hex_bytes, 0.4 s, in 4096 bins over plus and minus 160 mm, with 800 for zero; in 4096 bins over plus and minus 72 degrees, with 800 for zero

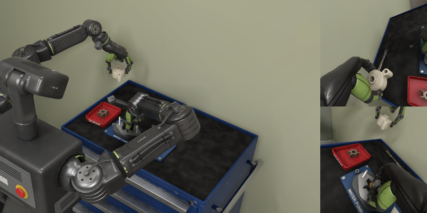R -65 1105 1364, -19 98 1, 7 1 100, 8, tips 18 31 107, 18 63 108, 7 44 75, -10 40 66, -21 39 60. L -122 985 1589, 1 100 -1, -98 1 -18, 54, tips 15 -13 124, 23 -81 125, 6 -82 125, -10 -43 56, -22 -42 51. Base. Camera 2111, 3 59 81, 100 -6 0

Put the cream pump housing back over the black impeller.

7F07F2884800800800EAA7F080A80980080080080080080080080080080080080080C8027FA80080080097B800800800800800800800800800800800800800800800800800800
